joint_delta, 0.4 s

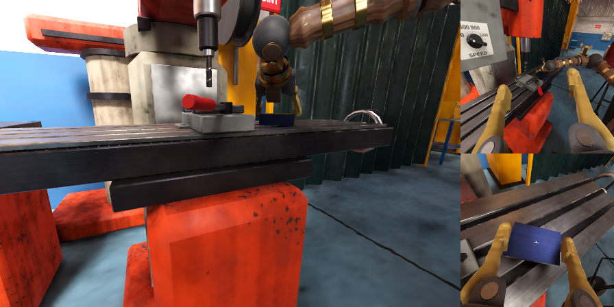R joints 117 44 60 93 56 79 97, 625 -381 1004, 57 -54 -62, -69 -73 0, 90. L joints 146 73 76 138 -86 -22 -126, 361 112 1260, 57 -82 -7, -76 -56 32, 100. Torso joints 323. Camera 174 -38 1017, 89 -40 -24, -41 -91 1

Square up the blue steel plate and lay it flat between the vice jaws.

R560551526562525429363490 L501502501502501499499500
